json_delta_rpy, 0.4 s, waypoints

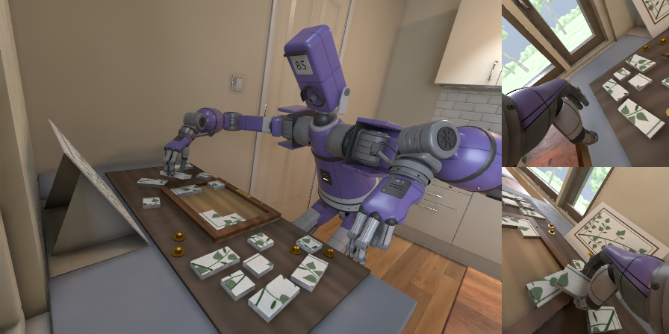R 602 -214 84, 15 15 -98, 78 59 21, 45, tips 16 16 124, 23 76 125, 6 76 125, -10 42 56. L 440 417 142, 0 0 -100, -99 -15 0, 56, tips 15 -11 124, 24 -82 126, 6 -83 125, -10 -40 66. Base. Camera 838 597 383, -54 -79 -30, -84 54 11

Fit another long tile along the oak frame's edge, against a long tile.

{"right": {"position": {"x": -13.1, "y": 91.5, "z": -4.3}, "rotation": {"roll": -2.8, "pitch": 1.3, "yaw": -20.9}, "grip": 0.31, "thumb": {"thumb_x": 0.8, "thumb_y": 12.2, "thumb_z": -1.5}, "index": {"index_x": -0.6, "index_y": -6.3, "index_z": -0.9}, "middle": {"middle_x": -0.1, "middle_y": -6.2, "middle_z": -1.3}, "ring": {"ring_x": 0.0, "ring_y": 0.0, "ring_z": -0.1}}, "left": {"position": {"x": 0.0, "y": 0.1, "z": -0.2}, "thumb": {"thumb_x": 0.1, "thumb_y": 0.1, "thumb_z": 0.0}, "index": {"index_x": 0.0, "index_y": -0.2, "index_z": 0.0}, "ring": {"ring_x": -0.2, "ring_y": 0.0, "ring_z": 0.5}}, "base": {"forward": -0.2, "left": 0.1, "turn_left": 0.0}}
